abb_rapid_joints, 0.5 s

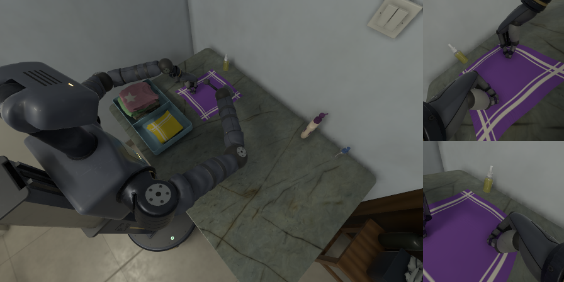R joints 63 13 -74 67 45 -49 58, 669 44 14, -3 35 -94, 99 11 1, 0, tips 17 42 124, 17 52 126, 7 45 65, -10 42 58, -22 42 53. L joints 48 44 -54 90 64 -55 15, 597 184 16, -8 -19 -98, -92 40 0, 0, tips 13 -41 125, 17 -50 125, 6 -44 64, -10 -42 58, -22 -41 52. Torso joints 602. Base. Camera 117 -389 876, 32 30 -90, 65 -76 -2
T_ROB_R: MoveAbsJ [63.2,12.6,-74.0,66.6,44.7,-48.8,58.1], vmax, fine, tool0;
T_ROB_R: g_MoveTo 0.0;
T_ROB_R: Set_thumb [17.1,41.5,124.0];
T_ROB_R: Set_index [16.6,51.6,125.6];
T_ROB_R: Set_middle [6.7,44.8,64.6];
T_ROB_R: Set_ring [-10.2,42.0,57.6];
T_ROB_R: Set_little [-22.1,41.6,52.5];
T_ROB_L: MoveAbsJ [48.1,44.0,-54.2,89.7,64.2,-54.8,15.0], vmax, fine, tool0;
T_ROB_L: g_MoveTo 0.0;
T_ROB_L: Set_thumb [13.1,-41.0,125.4];
T_ROB_L: Set_index [16.7,-50.3,125.3];
T_ROB_L: Set_middle [6.5,-44.3,64.2];
T_ROB_L: Set_ring [-10.4,-42.3,57.7];
T_ROB_L: Set_little [-21.6,-40.8,52.5];
Set_torso [601.8];
Set_base [0.0,0.0,0.0];

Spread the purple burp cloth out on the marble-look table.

T_ROB_R: MoveAbsJ [61.3,18.5,-73.4,71.8,45.5,-49.0,56.9], vmax, fine, tool0;
T_ROB_R: g_MoveTo 0.3;
T_ROB_R: Set_thumb [15.9,47.6,121.9];
T_ROB_R: Set_index [17.9,44.0,123.5];
T_ROB_R: Set_middle [6.7,44.8,64.5];
T_ROB_R: Set_ring [-10.2,42.1,57.3];
T_ROB_R: Set_little [-21.5,41.3,53.0];
T_ROB_L: MoveAbsJ [48.1,41.0,-55.3,92.3,59.1,-56.3,20.9], vmax, fine, tool0;
T_ROB_L: Set_thumb [15.3,-53.1,121.6];
T_ROB_L: Set_index [18.2,-40.7,121.9];
T_ROB_L: Set_middle [6.4,-45.0,65.0];
T_ROB_L: Set_ring [-10.6,-42.5,57.6];
T_ROB_L: Set_little [-21.3,-40.8,52.4];
